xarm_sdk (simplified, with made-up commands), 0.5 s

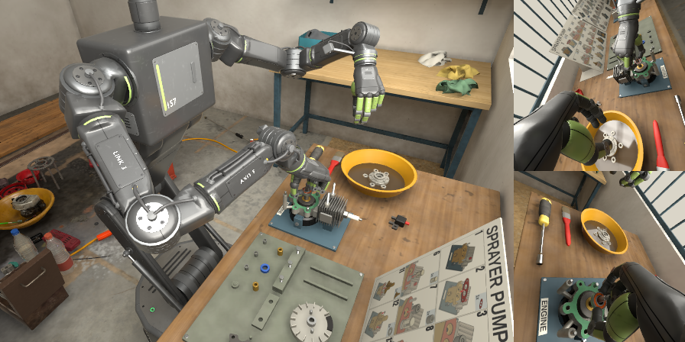R 450 30 910, -1 0 -100, 57 82 -1, 12, tips 17 28 107, 18 65 108, 6 45 63, -10 43 55, -22 42 51. L 493 282 1032, 2 -1 -100, -48 87 -2, 26, tips 15 -26 124, 23 -67 125, 6 -67 125, -10 -40 66, -21 -39 60. Base. Camera 662 -599 1476, -40 69 -60, 87 49 -2
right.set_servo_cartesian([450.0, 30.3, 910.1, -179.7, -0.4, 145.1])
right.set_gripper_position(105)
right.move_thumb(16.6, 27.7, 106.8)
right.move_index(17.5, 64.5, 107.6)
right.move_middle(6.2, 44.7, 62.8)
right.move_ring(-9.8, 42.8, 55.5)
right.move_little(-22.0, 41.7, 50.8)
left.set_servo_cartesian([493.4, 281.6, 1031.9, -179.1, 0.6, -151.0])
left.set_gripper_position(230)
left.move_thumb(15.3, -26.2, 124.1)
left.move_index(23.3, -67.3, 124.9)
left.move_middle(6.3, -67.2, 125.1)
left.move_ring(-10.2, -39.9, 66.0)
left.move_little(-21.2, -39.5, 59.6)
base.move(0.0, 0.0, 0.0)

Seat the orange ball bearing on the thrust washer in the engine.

right.set_servo_cartesian([449.8, 31.0, 901.3, -179.7, -0.4, 145.1])
right.set_gripper_position(0)
right.move_thumb(16.4, 31.8, 104.5)
right.move_index(18.7, 56.7, 103.9)
right.move_middle(6.2, 44.8, 62.8)
right.move_ring(-9.8, 43.0, 55.2)
right.move_little(-21.5, 41.2, 51.1)
left.set_servo_cartesian([493.4, 281.5, 1032.0, -179.1, 0.6, -151.0])
left.set_gripper_position(231)
left.move_thumb(15.2, -25.7, 124.6)
left.move_index(23.3, -67.5, 124.9)
left.move_middle(6.3, -67.8, 125.1)
left.move_ring(-10.3, -40.1, 65.2)
left.move_little(-20.9, -39.5, 59.8)
